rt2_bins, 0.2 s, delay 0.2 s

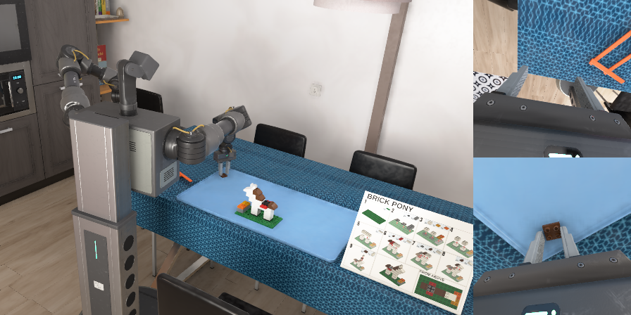R 631 -146 28, 0 0 -100, -85 53 0, 30. L 450 350 188, 0 0 -100, -17 -99 0, 85. Base. Camera -1214 -964 1025, 84 34 -41, 40 -91 7

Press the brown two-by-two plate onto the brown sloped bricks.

0 128 128 128 128 128 128 224 128 128 128 128 128 128 58 128 128 128
